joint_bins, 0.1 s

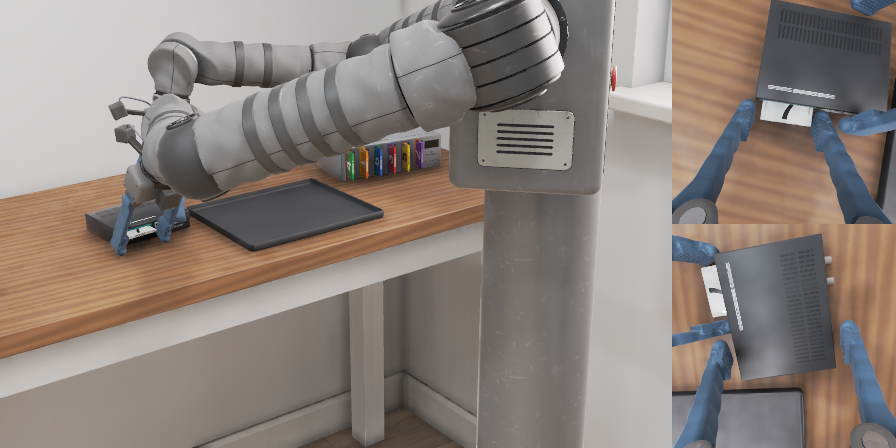R joints 57 33 -52 71 -145 99 -58, 666 -238 37, 16 21 -96, 81 -58 0, 124. L joints 68 4 -88 70 -148 66 20, 646 -135 20, 43 -31 -85, -58 -81 0, 66. Camera -60 1302 623, 24 -91 -35, -97 -25 -2

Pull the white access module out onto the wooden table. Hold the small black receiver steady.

128 128 128 128 128 128 128 173 128 128 128 129 128 128 128 53
